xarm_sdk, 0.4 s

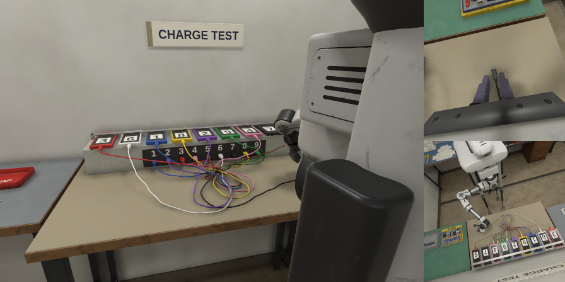R 622 -358 33, -8 -57 -82, -99 13 1, 21. Base. Camera 54 271 410, 87 -36 -33, -38 -92 0
arm.set_servo_cartesian([622.3, -357.8, 33.0, 179.3, -35.4, -97.1])
arm.set_gripper_position(161)
base.move(0.0, 0.0, 0.0)

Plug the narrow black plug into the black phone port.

arm.set_servo_cartesian([621.4, -366.8, 16.0, 179.3, -35.4, -97.0])
base.move(0.2, 0.0, 0.0)
